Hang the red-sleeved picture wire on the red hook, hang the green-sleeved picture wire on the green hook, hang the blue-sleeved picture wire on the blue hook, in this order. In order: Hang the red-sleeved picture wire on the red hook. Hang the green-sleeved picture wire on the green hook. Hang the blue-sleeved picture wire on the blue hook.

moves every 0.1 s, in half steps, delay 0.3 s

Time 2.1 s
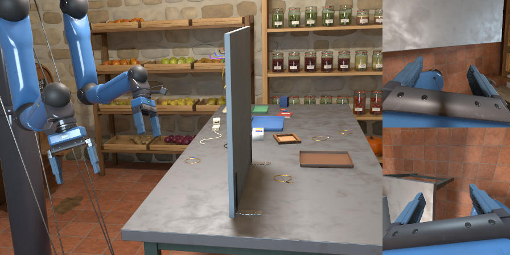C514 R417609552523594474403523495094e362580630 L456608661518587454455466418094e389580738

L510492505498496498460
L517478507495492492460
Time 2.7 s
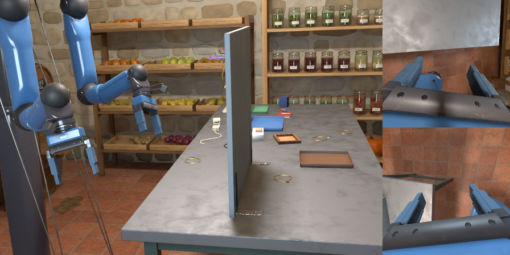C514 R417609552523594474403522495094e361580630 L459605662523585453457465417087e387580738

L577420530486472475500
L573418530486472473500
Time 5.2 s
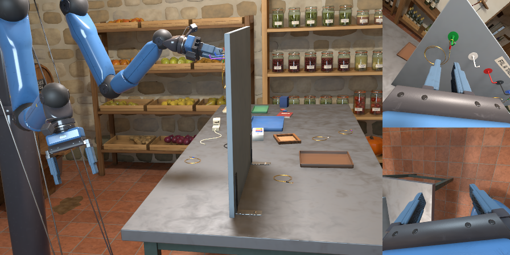C514 R417609552523594474403522495094e361580630 L527541681593527473491448415026e415572726

L524498498
L512500499
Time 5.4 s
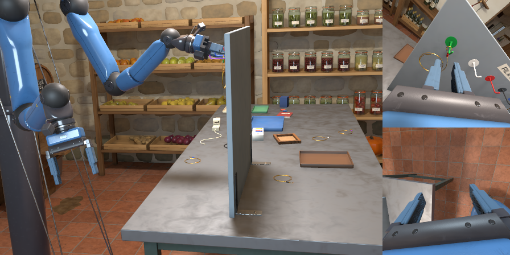C514 R417609552523594474403522495094e361580630 L534540679593527473491448415026e420569724

hold
hold
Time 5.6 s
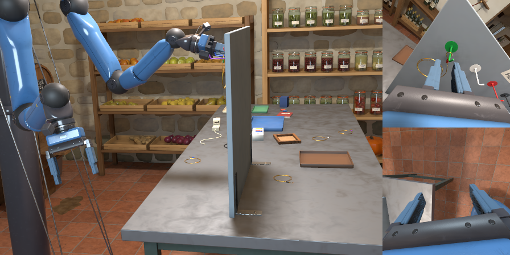C514 R417609552523594474403522495094e361580630 L538540679593527473491448415026e423567723

hold
hold
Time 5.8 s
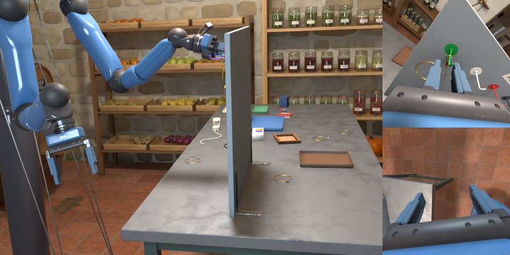C514 R417609552523594474403522495094e361580630 L540540679593527473491448415026e424567723

L500500500500500500474
hold
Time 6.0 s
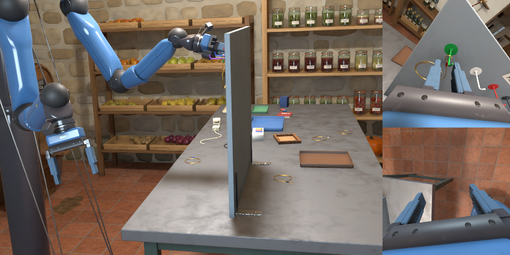C514 R417609552523594474403522495094e361580630 L540540678593527473491448415026e424567723

hold
hold
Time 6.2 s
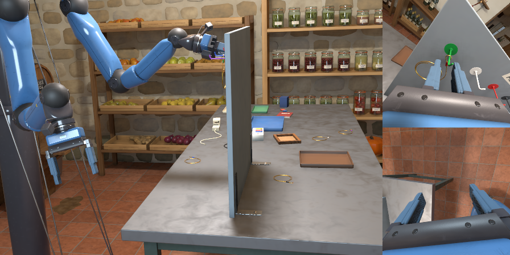C514 R417609552523594474403522495094e361580630 L540540678593527473491448415026e424567723

hold
hold
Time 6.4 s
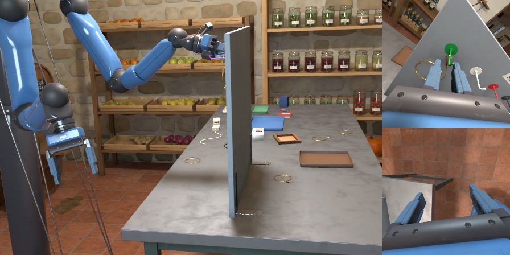C514 R417609552523594474403522495094e361580630 L540540678593527473491448415026e424567723

hold
hold
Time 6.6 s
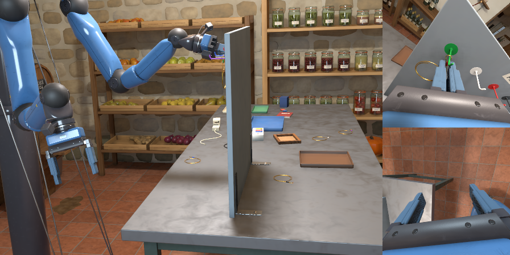C514 R417609552523594474403522495094e361580630 L540540678593527473491448415005e424567723

hold
hold
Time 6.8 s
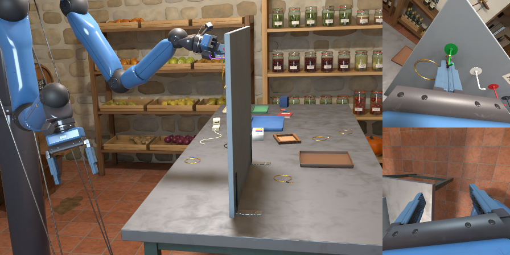C514 R417609552523594474403522495094e361580630 L540540678593527473491448415004e424567723

L496498502508496499500
L492496505516494503500
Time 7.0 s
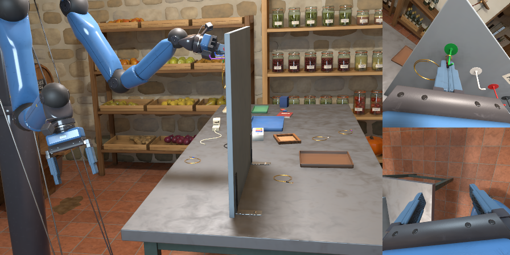C514 R417609552523594474403522495094e361580630 L540540678593527473491448415004e424567723

L489496507523498510500
L485498507527502516500
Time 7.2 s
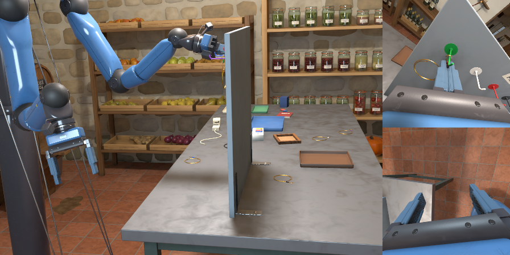C514 R417609552523594474403522495094e361580630 L540540678593527473491448415004e424567723

L485500507530504518500
L485500509530504520500
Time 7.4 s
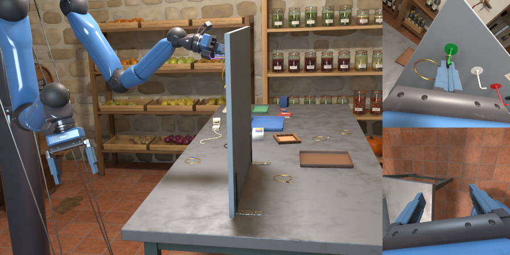C514 R417609552523594474403522495094e361580630 L539540679593529477493453412004e424566722

L485500509530504522500
L487496507526504522500
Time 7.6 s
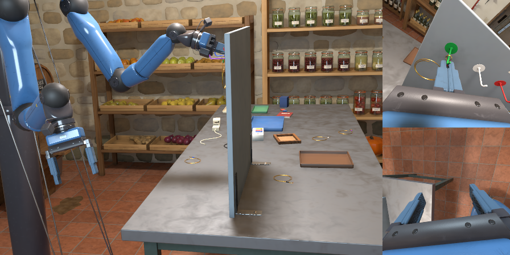C514 R417609552523594474403522495094e361580630 L538540680591536480494462408004e426565721

L488496505522504522500
L488496505518504521500
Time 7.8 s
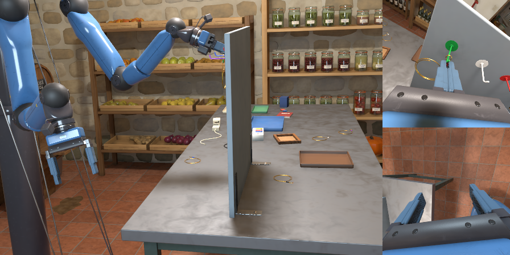C514 R417609552523594474403522495094e361580630 L536540681588544483495473404004e428563719

L490492505509502515500
L490490503503502512500
